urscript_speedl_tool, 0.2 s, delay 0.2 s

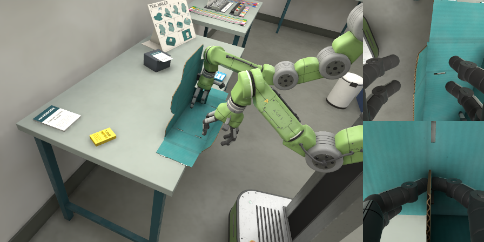R 191 688 991, -4 99 10, -38 8 -92, 0, tips 19 1 140, 18 15 144, -18 76 146, -18 -38 146. L 207 590 634, -18 98 13, -91 -21 35, 60, tips 18 38 146, 18 -37 146, -18 -38 146, -18 38 147. Base. Camera 1506, 9 65 76, 99 -13 0

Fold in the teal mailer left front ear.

speedl(in_tool([0.000, 0.000, 0.000, 0.00, 0.00, 0.00]), a=5) # right
rq_move(255) # right
set_thumb([0.000, 0.000, 0.000]) # right
set_index([0.000, 0.000, 0.000]) # right
set_middle([0.000, 0.000, 0.000]) # right
set_ring([0.000, 0.000, 0.000]) # right
speedl(in_tool([0.024, 0.027, 0.223, -0.20, -0.07, 0.01]), a=5) # left
rq_move(134) # left
set_thumb([0.000, 0.000, 0.000]) # left
set_index([0.000, 0.000, 0.000]) # left
set_middle([0.000, 0.000, 0.000]) # left
set_ring([0.000, 0.000, 0.000]) # left
set_base([0.000, 0.000, 0.00])
